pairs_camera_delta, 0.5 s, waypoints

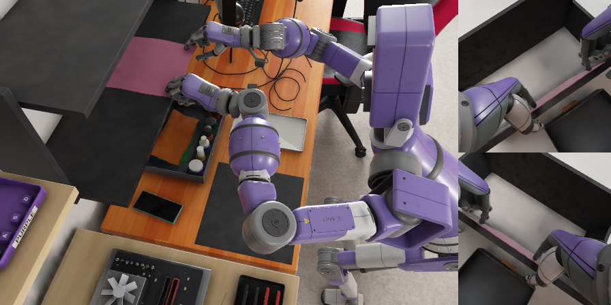R -98 -285 1140, -74 35 58, -67 -47 -57, 16, tips 15 26 124, 15 72 126, 6 43 74, -10 40 66. L -137 -148 1044, -69 17 70, 63 61 47, 17, tips 15 -26 125, 15 -72 126, 6 -44 74, -10 -40 66. Base. Camera 1128, -1 -57 -82

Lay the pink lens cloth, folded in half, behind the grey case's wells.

R: position x=+3 y=-1 z=-3 rotation rx=+0.0 ry=+0.1 rz=+0.0 grip=-11 thumb thumb_x=+0 thumb_y=+8 thumb_z=-1 index index_x=+1 index_y=-12 index_z=-2 middle middle_x=+0 middle_y=+0 middle_z=-1 ring ring_x=+0 ring_y=+0 ring_z=-1 | L: position x=+5 y=-2 z=-3 rotation rx=-0.1 ry=+0.1 rz=+0.0 grip=-14 thumb thumb_x=+0 thumb_y=-7 thumb_z=+0 index index_x=+1 index_y=+11 index_z=-1 middle middle_x=-1 middle_y=+0 middle_z=+0 ring ring_x=+0 ring_y=+1 ring_z=+0 | base forward=+0 left=+0 turn_left=+0.0
